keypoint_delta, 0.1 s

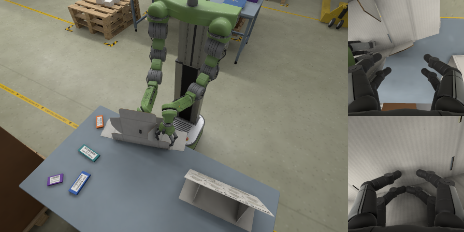R -174 1139 639, -7 98 -20, 89 -3 -45, 30, tips 19 -16 141, 18 30 145, -18 6 137, -18 -7 138. L -27 1029 572, -9 98 -15, 88 0 -48, 89, tips 18 45 146, 18 -59 144, -18 -43 147, -18 45 146. Base. Camera 1959, 2 80 59, 100 -2 0

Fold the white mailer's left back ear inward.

R500514502463498521523501488t500474505i500513502m500546509r500465509 L497499502491501505509501496t500500500i500512503m500496499r500500500 B500500500
